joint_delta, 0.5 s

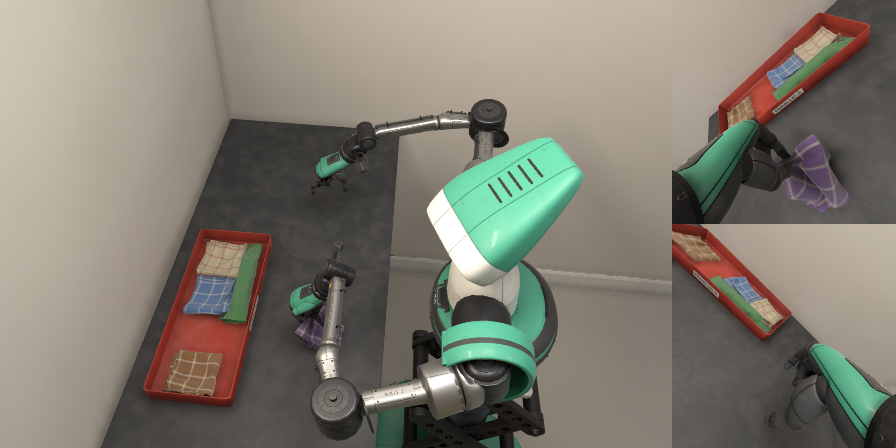R joints 57 107 -56 118 95 -46 5, 420 -423 1020, 0 1 -100, 98 17 0, 47, tips 15 4 124, 15 89 125, 6 43 74, -10 40 66, -21 39 59. L joints 87 23 -89 112 54 -91 88, 420 -34 955, -15 0 -99, -99 0 15, 0, tips 13 -40 123, 16 -55 124, 7 -45 63, -10 -43 56, -22 -42 51. Torso joints 281. Base. Camera 254 805 2229, 8 -67 -74, -99 -12 0

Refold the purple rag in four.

R500500500500500500500501t500500500i500500500m500500499r500500500l500500500 L473479492384493564427500t503491497i502510496m500500500r500500500l500500500 B500500500
